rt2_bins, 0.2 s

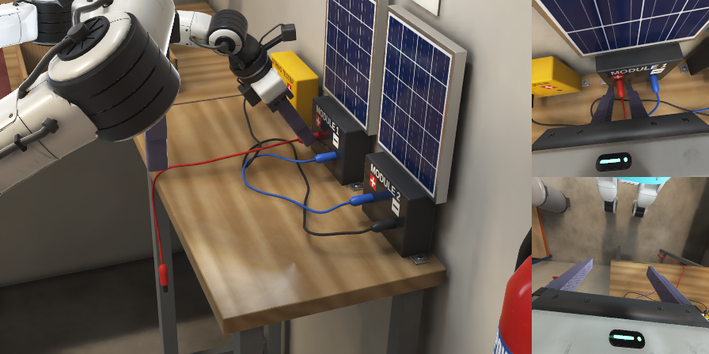R 373 3 285, 0 0 -100, 0 100 0, 128. L 706 368 55, 56 3 -83, 6 -100 0, 30. Camera 260 -918 767, 24 83 -51, 96 -27 1

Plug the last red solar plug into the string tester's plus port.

0 128 128 128 128 128 128 0 113 130 143 126 131 139 196
